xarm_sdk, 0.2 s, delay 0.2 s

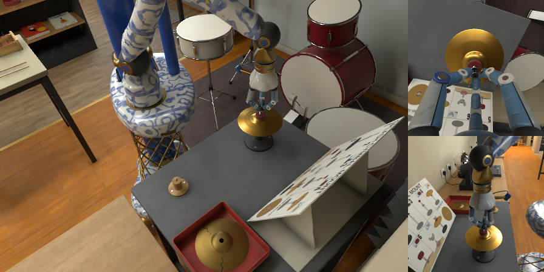R 362 354 175, 0 0 -100, -6 100 0, 10, tips 0 -16 146, 10 7 146, -10 5 146. Base. Camera 1015 -16 824, -67 16 -72, 33 94 -9
arm.set_servo_cartesian([362.3, 354.1, 174.7, 179.8, -0.2, -176.5])
arm.set_gripper_position(62)
arm.move_thumb(0.0, -16.1, 146.2)
arm.move_index(10.4, 6.9, 146.4)
arm.move_middle(-9.7, 5.2, 145.9)
base.move(0.0, 0.0, 0.0)

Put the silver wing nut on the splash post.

arm.set_servo_cartesian([362.4, 354.1, 170.9, 179.8, -0.2, -176.5])
arm.set_gripper_position(0)
arm.move_thumb(-1.0, -7.9, 142.4)
arm.move_index(0.3, -3.1, 139.4)
arm.move_middle(-1.8, 3.5, 142.2)
